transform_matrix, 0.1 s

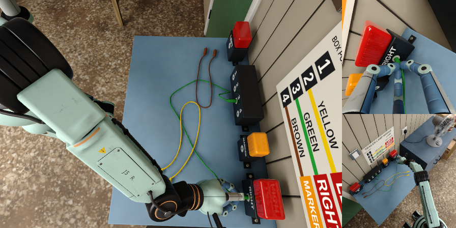R 684 -369 48, 86 2 -52, -51 -3 -86, 2, tips 0 -7 143, 9 5 144, -10 3 145. Base. Camera 492 -363 628, -1 39 -92, 100 4 0
matrix: 0.034 -0.515 0.857 0.684 -0.999 -0.031 0.021 -0.369 0.016 -0.857 -0.515 0.048; gripper: 0.002; thumb: 0.000 -0.007 0.143; index: 0.009 0.005 0.144; middle: -0.010 0.003 0.145
base: 0.000 0.000 0.000

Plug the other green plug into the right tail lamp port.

matrix: 0.035 -0.514 0.857 0.684 -0.999 -0.031 0.022 -0.368 0.016 -0.857 -0.515 0.048; gripper: 0.000; thumb: 0.000 -0.005 0.142; index: 0.002 0.001 0.141; middle: -0.001 0.001 0.140
